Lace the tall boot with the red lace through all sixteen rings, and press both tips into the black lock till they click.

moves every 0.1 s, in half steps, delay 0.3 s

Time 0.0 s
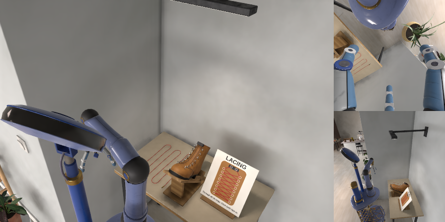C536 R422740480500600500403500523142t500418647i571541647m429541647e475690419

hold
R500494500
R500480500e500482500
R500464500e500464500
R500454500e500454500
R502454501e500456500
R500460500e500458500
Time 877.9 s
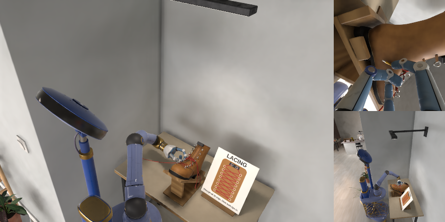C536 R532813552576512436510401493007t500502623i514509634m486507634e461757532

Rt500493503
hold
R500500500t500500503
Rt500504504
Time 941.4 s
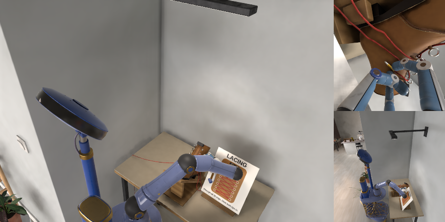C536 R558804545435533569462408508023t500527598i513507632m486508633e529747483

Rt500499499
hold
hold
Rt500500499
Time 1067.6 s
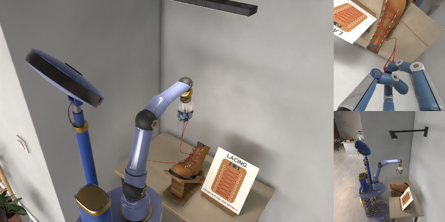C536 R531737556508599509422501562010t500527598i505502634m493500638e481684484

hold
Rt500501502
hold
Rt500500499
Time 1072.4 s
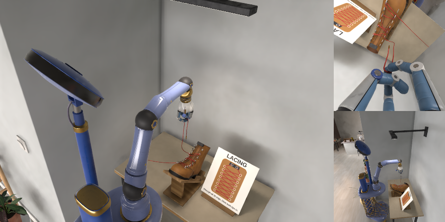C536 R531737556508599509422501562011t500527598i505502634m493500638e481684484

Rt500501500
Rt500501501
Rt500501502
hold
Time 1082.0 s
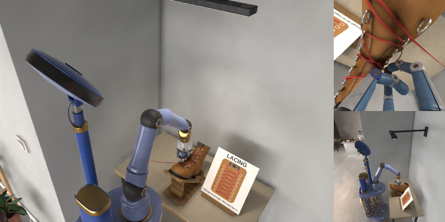C536 R532797545505600506421500562011t500527598i505502634m493500638e485687491

R489508510t500500498
R483510514
R481512513
R483512512
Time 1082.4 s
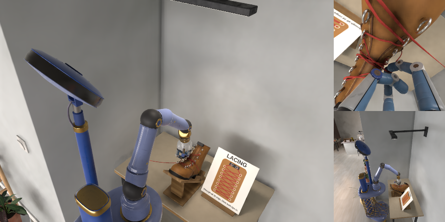C536 R531797545505600506421500562011t500527600i505502634m493500638e485688492

R486510511
R490506508t500500501
hold
Rt500500502
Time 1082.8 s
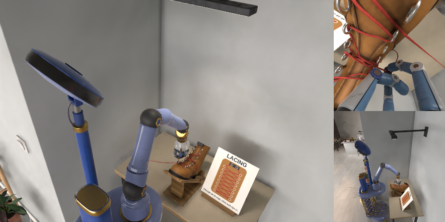C536 R528800548505600506422500562011t500527597i505502634m493500638e485689494

hold
hold
Rt500500498
hold
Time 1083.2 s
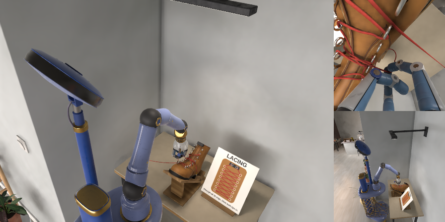C536 R527800549505600506421500562011t500527599i505502634m493500638e485689494

hold
hold
hold
Rt500500501
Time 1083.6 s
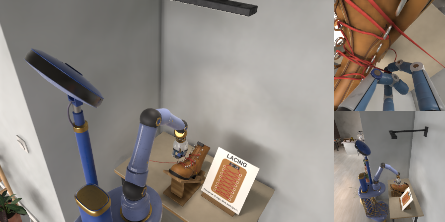C536 R527800549505600506421500562011t500527598i505502634m493500638e485689494

hold
Rt500500502
Rt500500502
hold
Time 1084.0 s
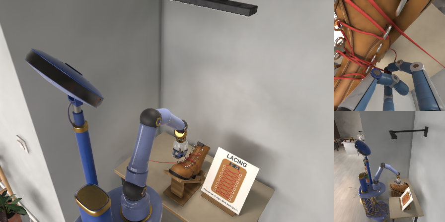C536 R527800549505600506421500562011t500527598i505502634m493500638e485689494

Rt500500498
Rt500499499
Rt500499499
Rt500500499
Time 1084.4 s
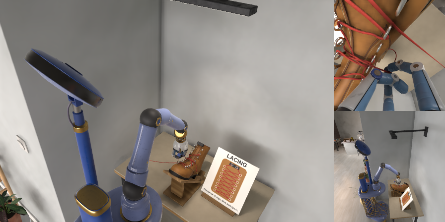C536 R527800549505600506421500562011t500527599i505502634m493500638e485689494

Rt500500499
hold
Rt500500501
Rt500501502
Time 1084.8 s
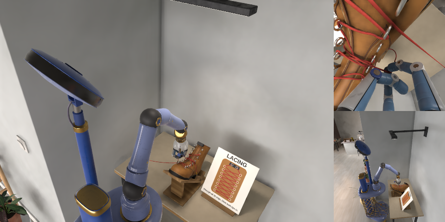C536 R527800549505600506421500562010t500527598i505502634m493500638e485689494

Rt500501502
hold
Rt500499499
hold
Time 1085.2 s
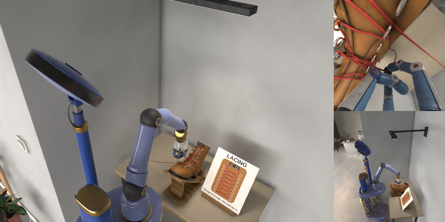C536 R527800549505600506421500562011t500527599i505502634m493500638e485689494

hold
Rt500500499
hold
hold
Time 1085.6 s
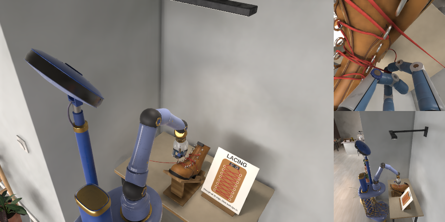C536 R527800549505600506421500562010t500527598i505502634m493500638e485689494

Rt500500501
Rt500501502
hold
hold
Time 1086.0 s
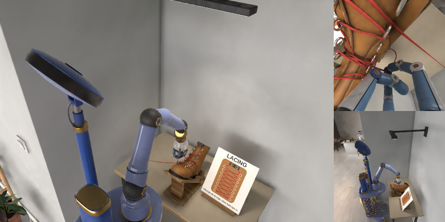C536 R527800549505600506421500562010t500527598i505502634m493500638e485689494

Rt500499499
hold
hold
Rt500500499
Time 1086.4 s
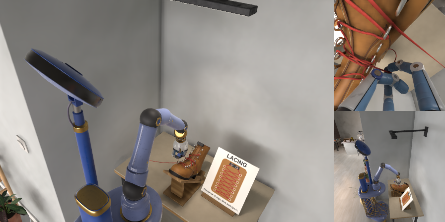C536 R527800549505600506421500562011t500528599i505502634m493500638e485689494

hold
hold
Rt500500501
hold
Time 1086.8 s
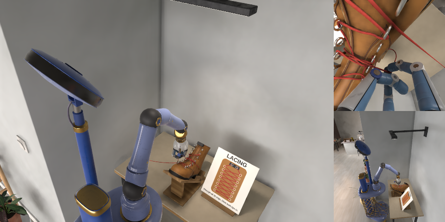C536 R527800549505600506421500562010t500527598i505502634m493500638e485689494

Rt500501502
hold
Rt500500499
Rt500499499
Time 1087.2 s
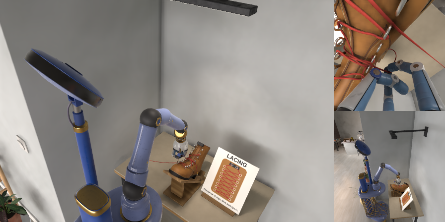C536 R527800549505600506421500562010t500527599i505502634m493500638e485689494

hold
Rt500499499
Rt500500499
hold
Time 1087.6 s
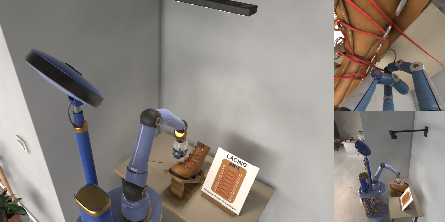C536 R527800549505600506421500562010t500527598i505502634m493500638e485689494

Rt500501501
hold
Rt500501502
hold
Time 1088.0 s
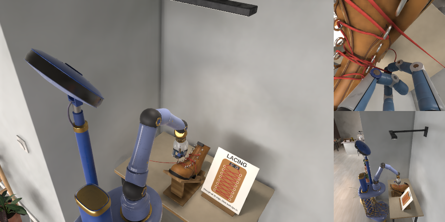C536 R527800549505600506421500562010t500527597i505502634m493500638e485689494

Rt500499499
Rt500499499
hold
Rt500500499
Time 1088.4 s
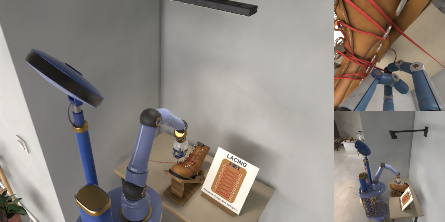C536 R527800549505600506421500562011t500528600i505502634m493500638e485689494

hold
Rt500501500
Rt500500501
Rt500500502
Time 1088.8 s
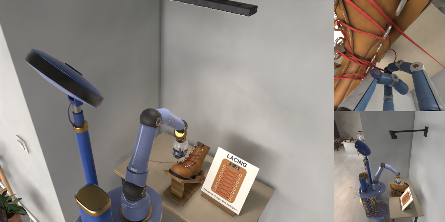C536 R527800549505600506421500562010t500527598i505502634m493500638e485689494

Rt500500502
hold
Rt500500498
Rt500499499
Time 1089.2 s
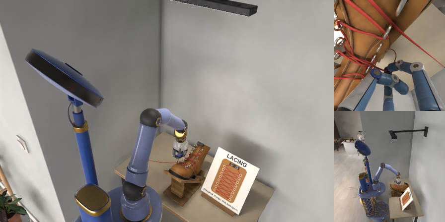C536 R527800549505600506421500562011t500527600i505502634m493500638e485689494

Rt500499499
Rt500499499
Rt500500499
hold
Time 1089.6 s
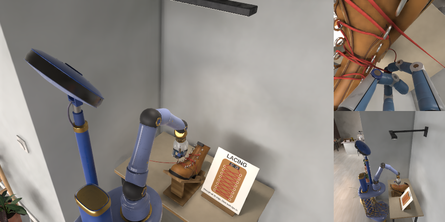C536 R527800549505600506421500562010t500527598i505502634m493500638e485689494

Rt500501501
hold
Rt500501502
hold
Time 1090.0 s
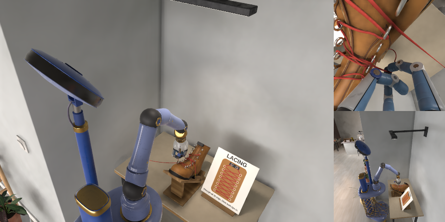C536 R527800549505600506421500562010t500527598i505502634m493500638e485689494

Rt500499499
Rt500499499
hold
Rt500500499
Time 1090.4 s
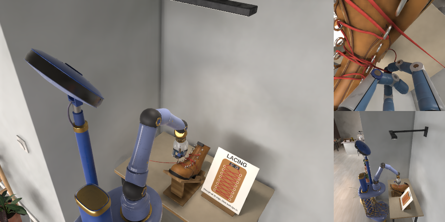C536 R527800549505600506421500562011t500528600i505502634m493500638e485689494

R501496498
R506484496t500501500
R512468492t500500501
R517456488t500500502
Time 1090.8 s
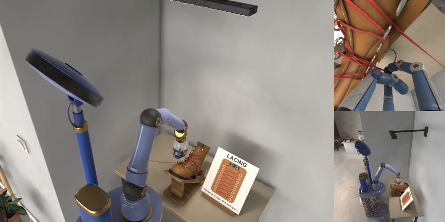C536 R527800549505600506421500562010t500527598i505502634m493500638e485689494

R518450484t500500502
R523448482
R526452481t500500498
R527454479t500499499
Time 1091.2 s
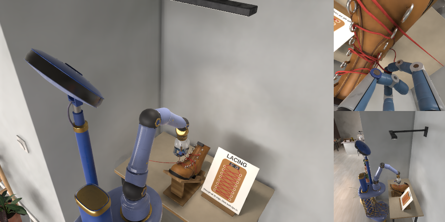C536 R529793547505600506421500562011t500527599i505502634m493500638e484686489

R522456481t500499499
R513456491t500500499
R503460497t500500499
R499464502
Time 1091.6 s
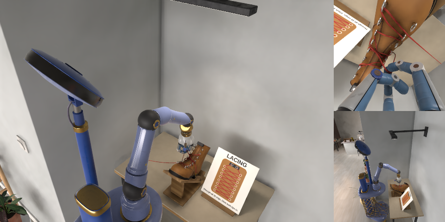C536 R535781542505600506421500562010t500527599i505502634m493500638e483684484

R497470503t500500501
R499482502
R500494500t500501502
R500498500
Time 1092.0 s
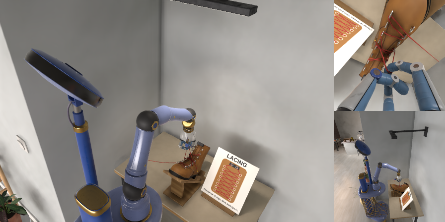C536 R535774542505600506422500562010t500527598i505502634m493500638e481683482

Rt500500499
Rt500499499
Rt500499499
Rt500500499
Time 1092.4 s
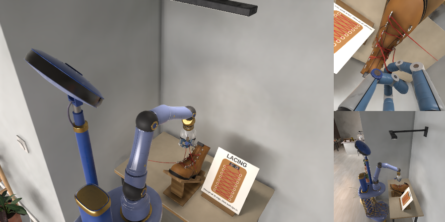C536 R535773542505600506421500562011t500528600i505502634m493500638e481683481

hold
hold
Rt500500501
hold
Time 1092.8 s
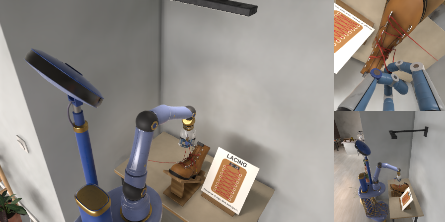C536 R535773542505600506421500562010t500527598i505502634m493500638e481683481

Rt500500502
hold
Rt500500499
hold
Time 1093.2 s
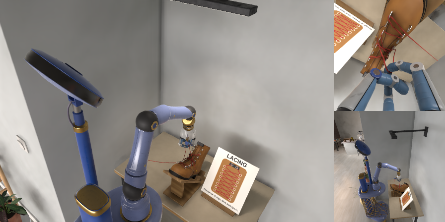C536 R535773542505600506421500562010t500527599i505502634m493500638e481683481

hold
Rt500500499
hold
Rt500500501
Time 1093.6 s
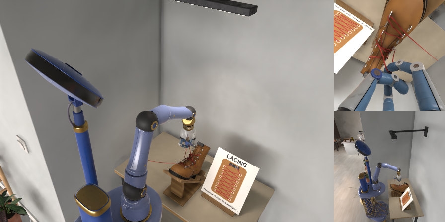C536 R535773542505600506421500562010t500527598i505502634m493500638e481683481

hold
hold
Rt500501502
Rt500500501
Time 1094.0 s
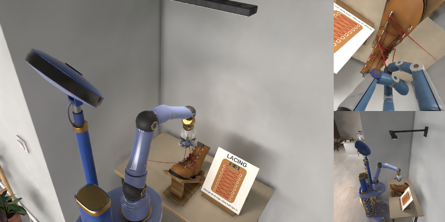C536 R535773542505600506421500562010t500527598i505502634m493500638e481683481

Rt500500498
Rt500499499
Rt500499499
Rt500499499
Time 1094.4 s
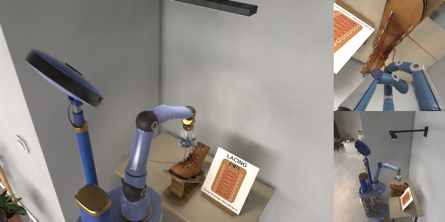C536 R535773542505600506421500562011t500528600i505502634m493500638e481683481

Rt500500499
hold
Rt500501501
Rt500501502
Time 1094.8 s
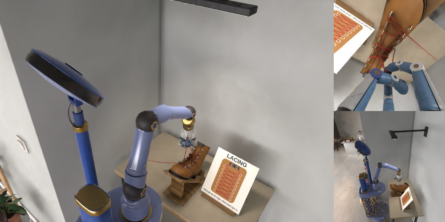C536 R535773542505600506421500562010t500527598i505502634m493500638e481683481

hold
hold
Rt500499499
hold
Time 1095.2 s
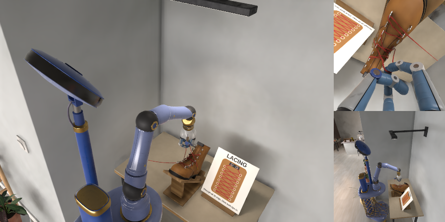C536 R535773542505600506421500562011t500528599i505502634m493500638e481683481

hold
Rt500500499
hold
R500500500
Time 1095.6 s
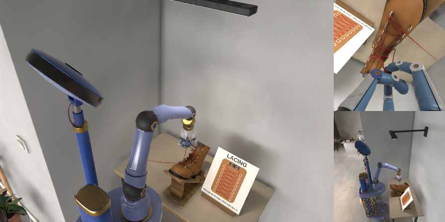C536 R535773542505600506421500562010t500527598i505502634m493500638e481683481

R490506507t500500501
R477516518
R467526525t500501502
R465530528
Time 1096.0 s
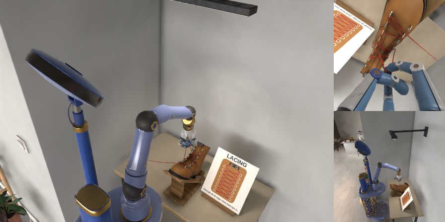C536 R535773542505600506422500562010t500527598i505502634m493500638e481683482

R466534526t500500499
R469540525t500499499
R473544521
R477548518t500499499e495510526
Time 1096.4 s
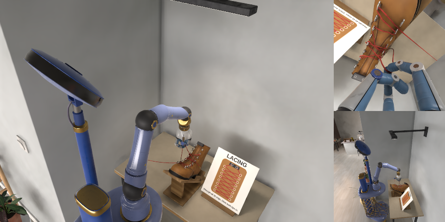C536 R528779548505600506421501562011t500528600i505502634m493500638e481684485

R478550514
R484552510t500501500
R490548508t500501501
R490542507
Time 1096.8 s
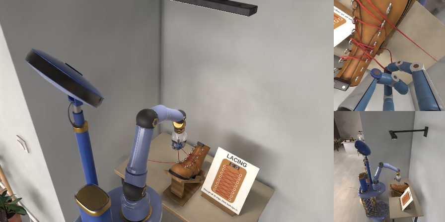C536 R523789552505600506421500562010t500527598i505502634m493500638e481687491

R494526504t500500502
R497510501
Rt500499499
hold
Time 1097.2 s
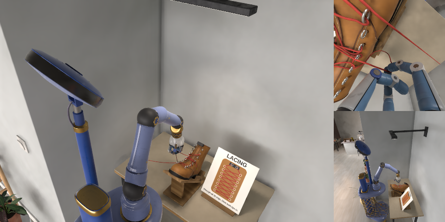C536 R520798554505600506422500562011t500527599i505502634m493500638e482689495

hold
Rt500500499
hold
hold
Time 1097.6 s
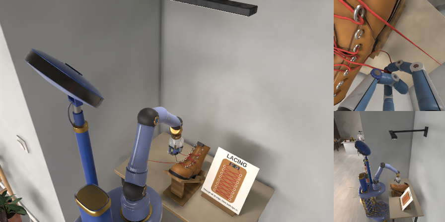C536 R520799554505600506421500562010t500527598i505502634m493500638e482689495

R500500500t500500501
Rt500495512m505501495
Rt500469533i502502499m500504495
Rt500463530i507505499m494507496
